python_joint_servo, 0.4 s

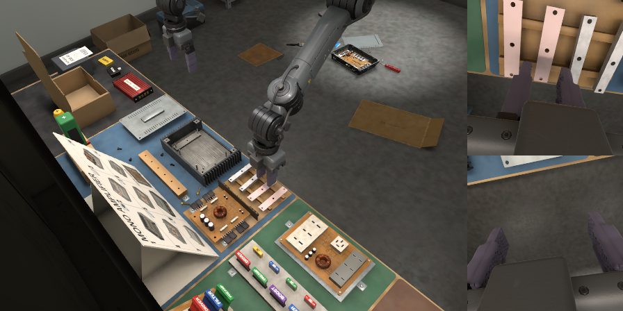R joints -53 12 -12 124 8 -70 9, 109 -220 172, 0 0 -100, 0 -100 0, 94. L joints -32 -2 4 96 -1 -64 -5, 196 261 59, 0 0 -100, -2 -100 0, 31. Torso joints 767. Base. Camera 645 706 868, -40 -53 -75, -74 66 -7
right.servo_j([-0.921, 0.208, -0.210, 2.157, 0.137, -1.216, 0.163])
right.gripper.move(0.094)
left.servo_j([-0.557, -0.039, 0.073, 1.669, -0.011, -1.113, -0.090])
left.gripper.move(0.031)
torso.move(0.767)
base.move(0.000, 0.000, 0.000)

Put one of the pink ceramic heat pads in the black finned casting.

left.servo_j([-0.466, -0.031, 0.068, 1.515, -0.006, -1.051, -0.087])
